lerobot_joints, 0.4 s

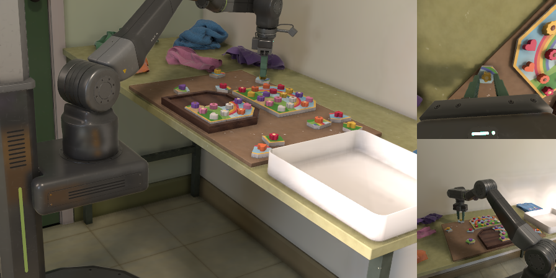R joints -19 65 33 0 82 60, 762 175 50, 0 0 -100, -65 -76 0, 32. Torso joints 366. Base. Camera -519 -1417 632, 52 77 -38, 84 -54 4
{"j1.pos": -19.1, "j2.pos": 64.9, "j3.pos": 33.0, "j4.pos": 0.0, "j5.pos": 82.0, "j6.pos": 59.9, "grip.pos": 29, "t1.pos": 366.2, "forward.pos": 0.0, "left.pos": 0.0, "turn_left.pos": 0.0}

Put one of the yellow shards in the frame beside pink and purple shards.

{"j1.pos": -19.1, "j2.pos": 65.5, "j3.pos": 33.5, "j4.pos": 0.0, "j5.pos": 80.9, "j6.pos": 59.9, "grip.pos": 11, "t1.pos": 366.2, "forward.pos": 0.0, "left.pos": 0.0, "turn_left.pos": 0.0}
